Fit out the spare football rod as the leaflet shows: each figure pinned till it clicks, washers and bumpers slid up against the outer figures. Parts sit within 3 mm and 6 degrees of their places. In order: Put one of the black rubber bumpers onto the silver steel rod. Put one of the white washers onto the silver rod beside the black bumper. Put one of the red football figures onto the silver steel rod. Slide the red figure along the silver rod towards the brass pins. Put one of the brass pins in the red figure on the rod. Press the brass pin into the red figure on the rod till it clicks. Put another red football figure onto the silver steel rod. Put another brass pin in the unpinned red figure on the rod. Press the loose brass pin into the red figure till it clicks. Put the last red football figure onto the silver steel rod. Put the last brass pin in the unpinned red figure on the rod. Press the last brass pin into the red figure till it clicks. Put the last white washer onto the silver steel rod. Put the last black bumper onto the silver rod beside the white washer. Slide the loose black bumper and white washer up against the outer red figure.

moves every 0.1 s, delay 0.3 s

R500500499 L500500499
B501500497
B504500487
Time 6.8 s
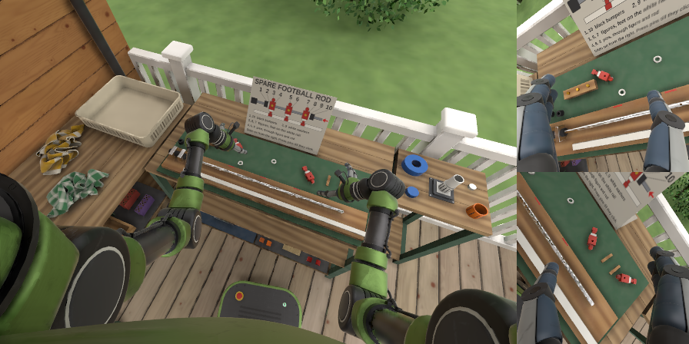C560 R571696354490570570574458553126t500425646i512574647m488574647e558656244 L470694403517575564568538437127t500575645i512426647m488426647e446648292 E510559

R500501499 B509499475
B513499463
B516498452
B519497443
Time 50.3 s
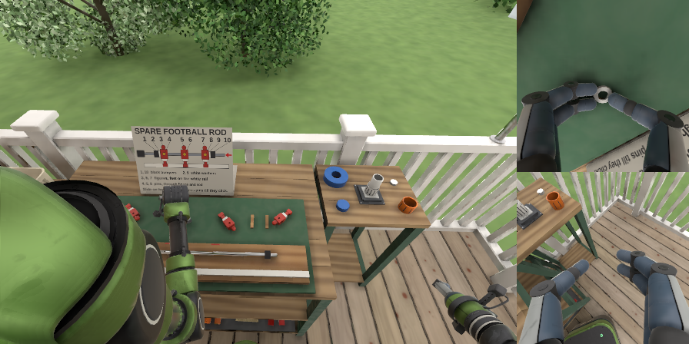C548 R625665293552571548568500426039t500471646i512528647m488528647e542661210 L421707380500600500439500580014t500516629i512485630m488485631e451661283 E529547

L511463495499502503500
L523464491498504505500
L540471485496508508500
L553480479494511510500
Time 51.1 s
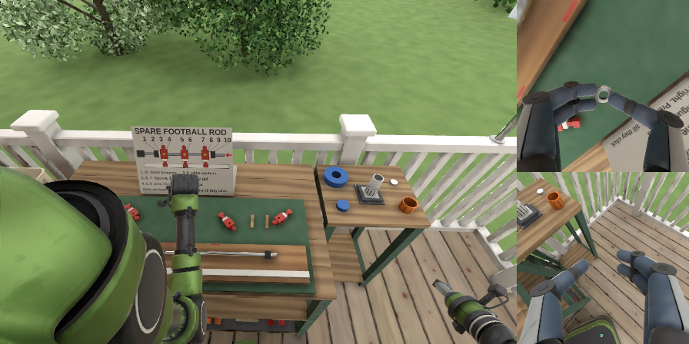C548 R625664292552571548568500426039t500471646i512528647m488528647e543661210 L435689374490599496447498585014t500516629i512485630m488485631e454661279 E529547

L571502473488517514500i500502499m500502498
L572502473488517515500
L572502473489517516500
L573502473489517518500
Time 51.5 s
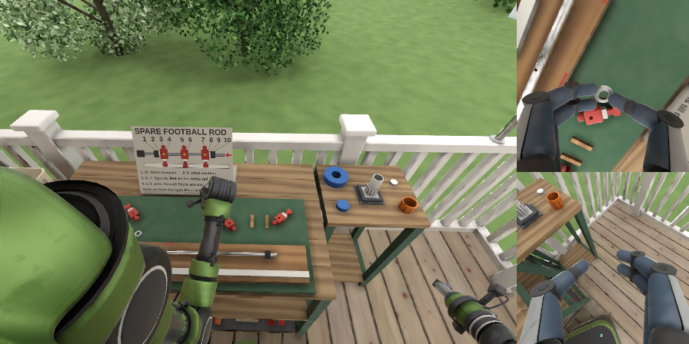C548 R625664292552571548568500426039t500471646i512528647m488528647e542661210 L457688365473595487464502593014t500516629i512485630m488485631e456661277 E529547

L572502472491517519500
L573502472493517519500
L572503471495517519500
L572503471497516519500
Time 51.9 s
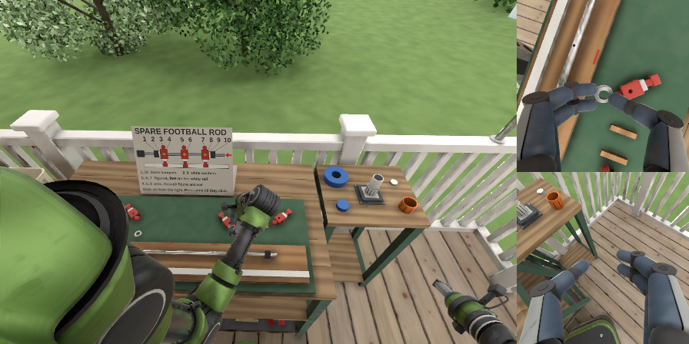C548 R625664292552571548568500426039t500471646i512528647m488528647e542661210 L480688356452586484482508598014t500516629i512485630m488485630e462661281 E529547

L571503471498516521500
L568504472499514522500
L557507475498512525500
L544511479497508527500
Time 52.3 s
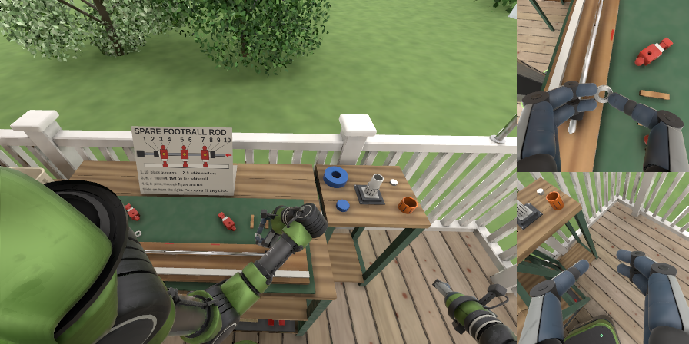C548 R625665292552571548568500426039t500471646i512528647m488528647e542661210 L503688346431572492499511599014t500516629i512485630m488485630e475658284 E529547

L526516485495505528500
L512520490495503528500
L499521493495501524500
L493521495496500518500
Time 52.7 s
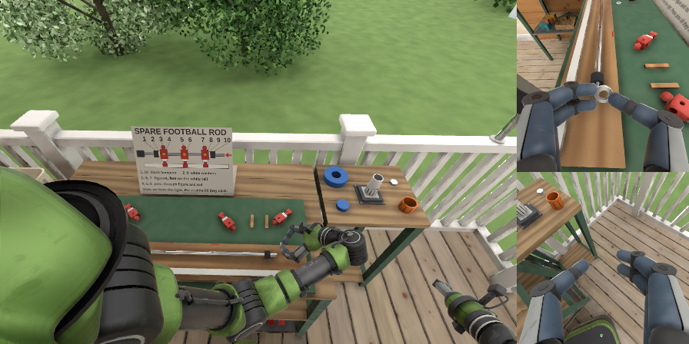C548 R625665292552571548568500426039t500471646i512528647m488528647e542661210 L521690338412548501508514599014t500516629i512485630m488485630e492652286 E529547

L488517497498500511500
L486512499
L487507499
L490504500
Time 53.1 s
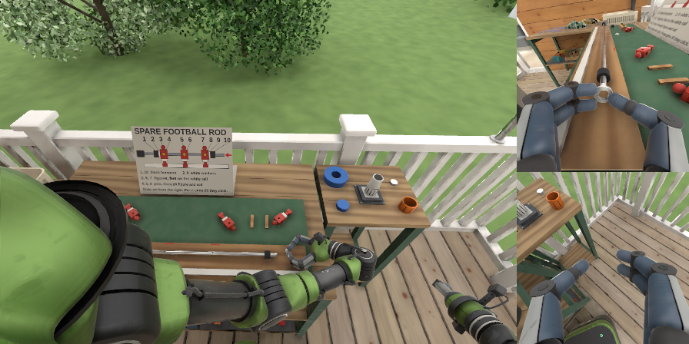C548 R625665292552571548568500426039t500471646i512528647m488528647e542661210 L522696336403523500505521598014t500516629i512485630m488485630e502646289 E529547

hold
L497501500
hold
hold
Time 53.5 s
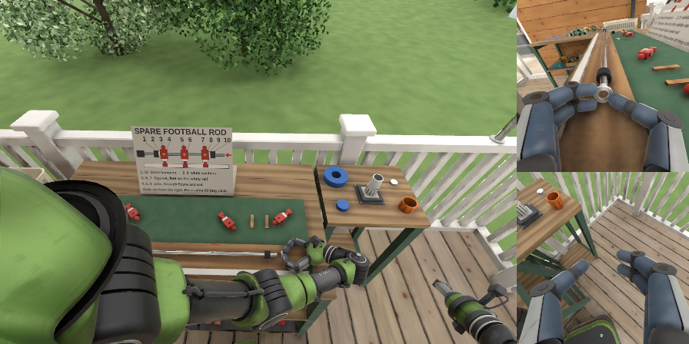C548 R625665292552571548568500426039t500471646i512528647m488528647e542661210 L518698336402520500505521598014t500516629i512485630m488485630e499648289 E529547

hold
hold
L499501499
L498501499
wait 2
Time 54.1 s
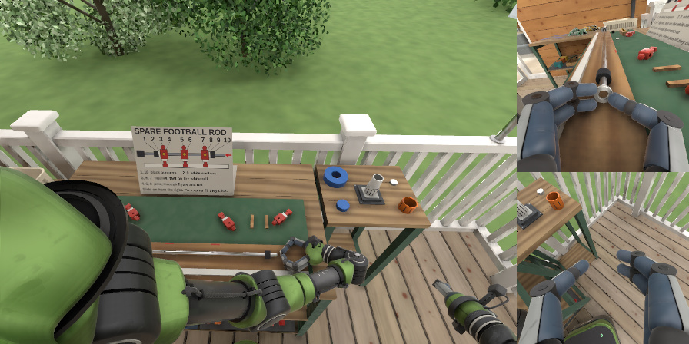C548 R625665292552571548568500426039t500471646i512528647m488528647e542661210 L518698336402520500505521598014t500516629i512485630m488485630e499648288 E529547

L499501500
hold
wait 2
L499501499
L497502499
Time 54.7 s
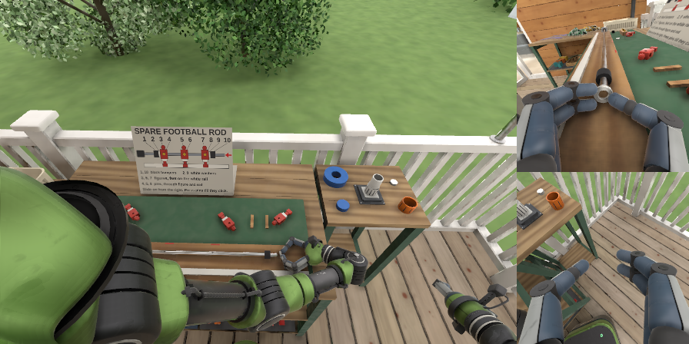C548 R625665292552571548568500426039t500471646i512528647m488528647e542661210 L517698336402520500505521598014t500516629i512485630m488485630e498648288 E529547

L495502499t500496498m500502500
L494501500
L493501500
L492500500
L492501500
L492501500
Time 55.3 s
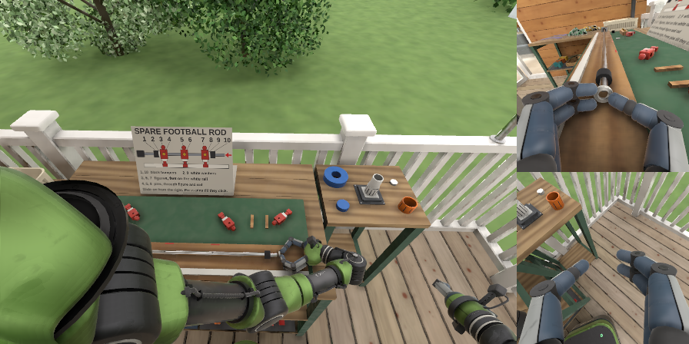C548 R625665292552571548568500426039t500471646i512528647m488528647e542661210 L516699336402520500505521598014t500515629i512484630m488485631e497649288 E529547

L492501500
L492500499
L492500499
L492500499
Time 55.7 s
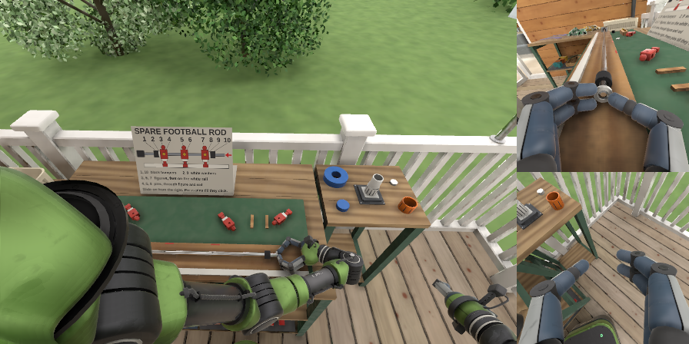C548 R625665292552571548568500426039t500471646i512528647m488528647e542661210 L513699336402520500505521598014t500515629i512484630m488485631e494651287 E529547

hold
L496501499
hold
hold
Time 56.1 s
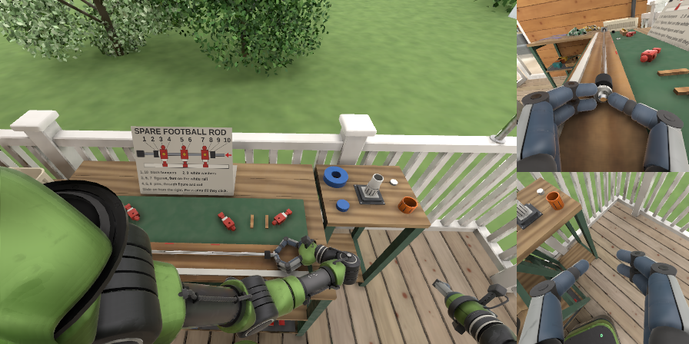C548 R625665292552571548568500426039t500471646i512528647m488528647e542661210 L511699336402520500505521598014t500515629i512485630m488485631e491652286 E529547

hold
Lt500497498i500502500m500502499
Lt500499500i500501500m500501500
Lt500501500i500499500m500499500
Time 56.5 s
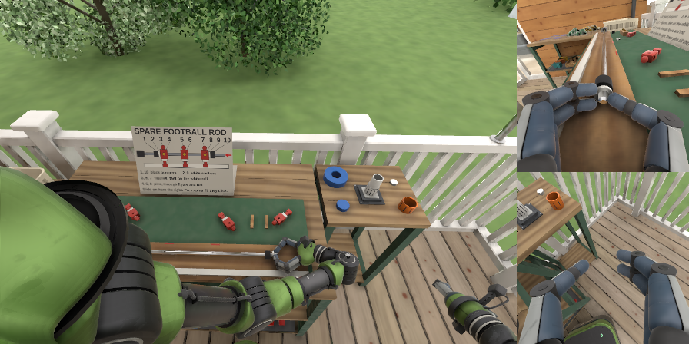C548 R625665292552571548568500426039t500471646i512528647m488528647e542661210 L511699336402520500505521598014t500515629i512485630m488485631e491652286 E529547

Lt500502500i500498500m500497500
Lt500504500i500496500m500496500
Lt500505500i500495500m500495500
Lt500507500i500493500m500493500
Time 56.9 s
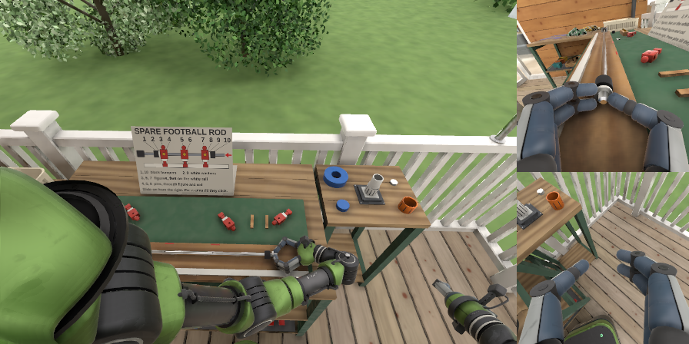C548 R625665292552571548568500426039t500471646i512528647m488528647e542661210 L511699336402520500505521598014t500516629i512485631m488485631e491652286 E529547

hold
Lt500504501
hold
L500500500t500501500
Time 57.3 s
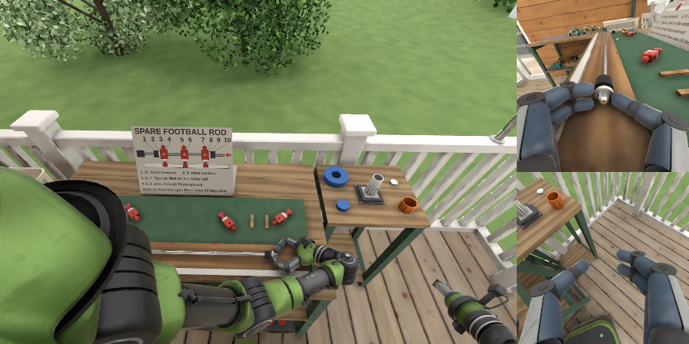C548 R625665292552571548568500426039t500471646i512528647m488528647e542661210 L511699336402520500505521598027t500522629i512479631m488479631e491652286 E529547

L501500500
L503500500
L506499499
L510497499500500499500
L511493500501499497500
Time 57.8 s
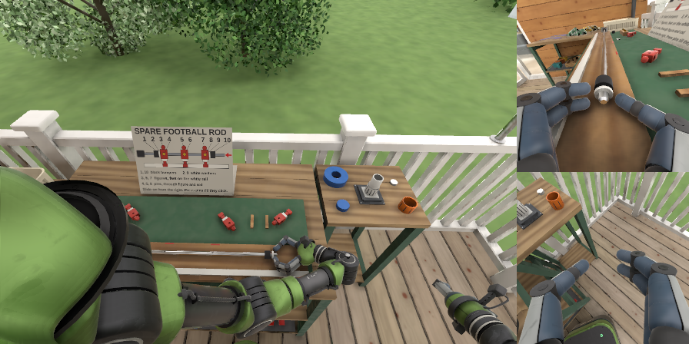C548 R625665292552571548568500426039t500471646i512528647m488528647e542661210 L511699336402520500505521598032t500525629i512476631m488476631e492652286 E529547

L510489502502499493500
L504484504505498487500
L497481506507498482500
L491478507508498478500
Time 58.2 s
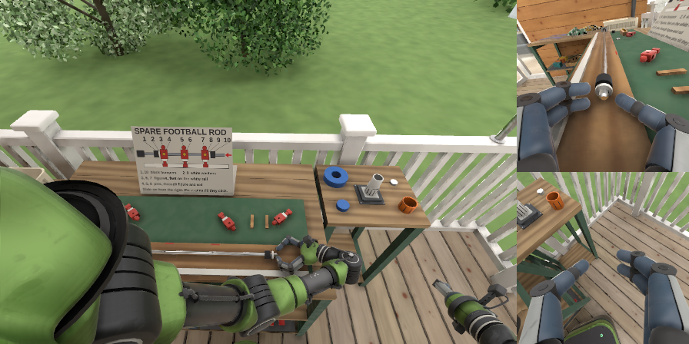C548 R625665292552571548568500426039t500471646i512528647m488528647e542661210 L514697336402522500505521598032t500525629i512476631m488476631e494651287 E529547

L488477508509497476500
L487478508509497476500
L487480507509497477500
L489484506507498482500
